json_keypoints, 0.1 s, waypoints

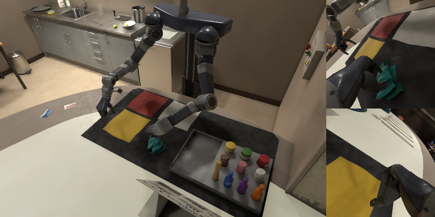R 604 -136 77, -2 12 -99, 97 25 1, 58, tips 15 -3 125, 15 97 126, 7 43 74, -10 40 66, -22 39 60. L 511 217 66, 0 3 -100, 22 98 3, 17, tips 15 -24 124, 15 -69 125, 6 -43 74, -10 -40 66, -22 -39 60. Base. Camera 1011 797 989, -51 -53 -67, -69 72 -4
{"right": {"points": [607.0, -151.0, 195.6, 566.3, -146.1, 76.2, 642.0, -126.8, 76.8], "thumb": [15.2, -3.0, 124.6], "index": [15.4, 97.0, 125.8], "middle": [6.5, 43.4, 74.4], "ring": [-10.0, 39.9, 65.9], "little": [-21.7, 39.1, 59.6]}, "left": {"points": [510.4, 213.0, 186.2, 515.0, 234.8, 66.9, 506.9, 198.9, 65.7], "thumb": [14.9, -24.3, 124.4], "index": [14.9, -69.0, 125.3], "middle": [6.4, -43.4, 74.1], "ring": [-9.9, -40.3, 66.0], "little": [-21.6, -39.4, 59.5]}, "base": [0.0, 0.0, 0.000]}

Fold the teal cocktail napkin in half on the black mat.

{"right": {"points": [606.1, -151.4, 196.0, 565.4, -146.4, 76.7, 641.1, -127.0, 77.2], "thumb": [15.3, -3.3, 124.6], "index": [15.4, 97.2, 125.8], "middle": [6.5, 43.4, 74.5], "ring": [-10.0, 40.0, 65.6], "little": [-21.4, 39.2, 59.5]}, "left": {"points": [511.5, 207.9, 174.5, 516.5, 230.5, 55.2, 508.3, 193.8, 53.9], "thumb": [15.2, -24.0, 124.2], "index": [14.8, -68.5, 125.3], "middle": [6.3, -43.4, 74.2], "ring": [-9.9, -40.4, 66.2], "little": [-21.1, -38.6, 58.9]}, "base": [0.0, 0.1, 0.001]}
